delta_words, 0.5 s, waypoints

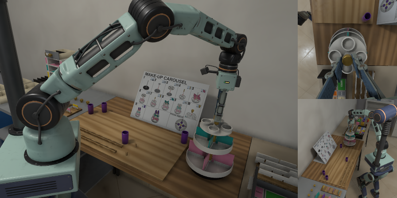R 293 379 732, 0 100 0, 25 0 97, 28. Base. Camera 639, 2 40 91, 100 -5 0

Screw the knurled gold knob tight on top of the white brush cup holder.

R left 1 away 1 tipnear 1 cw 62 close 27 B500500500
